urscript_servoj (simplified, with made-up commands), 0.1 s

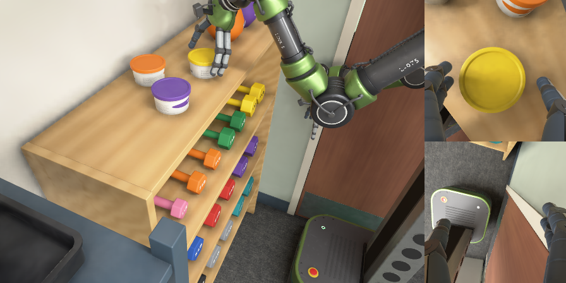R joints 13 -8 82 34 -96 54, 361 -222 804, 2 1 -100, 33 -94 0, 126, tips 0 -75 146, 12 74 147, -12 74 147. L joints 7 32 114 17 -98 142, 651 284 1295, 28 21 -94, 81 -57 11, 121, tips 0 70 146, 12 -68 147, -12 -68 147. Torso joints 790. Camera 319 974 1672, 30 -69 -66, -91 -42 2
right: servoj([0.2315, -0.1386, 1.4387, 0.5907, -1.6816, 0.9461])
right: rq_move(0)
right: set_thumb([0.000, -0.075, 0.146])
right: set_index([0.012, 0.074, 0.147])
right: set_middle([-0.012, 0.074, 0.147])
left: servoj([0.1244, 0.5570, 1.9961, 0.3011, -1.7141, 2.4768])
left: rq_move(10)
left: set_thumb([0.000, 0.070, 0.146])
left: set_index([0.012, -0.068, 0.147])
left: set_middle([-0.012, -0.068, 0.147])
set_torso([0.790])

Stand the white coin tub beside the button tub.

right: servoj([0.2315, -0.1382, 1.4379, 0.5907, -1.6813, 0.9460])
left: servoj([0.1235, 0.5404, 1.9942, 0.2992, -1.6955, 2.4718])
left: rq_move(9)
left: set_index([0.012, -0.069, 0.147])
left: set_middle([-0.012, -0.069, 0.147])
